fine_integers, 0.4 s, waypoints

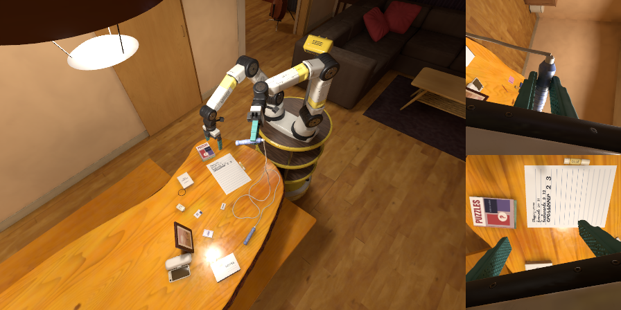R 633 -200 1020, 0 0 -100, 0 100 0, 110. L 679 176 1376, 80 53 -27, 30 3 95, 22. Camera 1167 582 2104, -40 -46 -79, -70 71 -6
63311,-19953,101960,15,-31397,0,11000,67918,17605,137564,11635,18359,15075,2228

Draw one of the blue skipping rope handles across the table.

63313,-19942,101951,16,-31406,8,11000,74427,19193,129671,13201,19364,13100,0
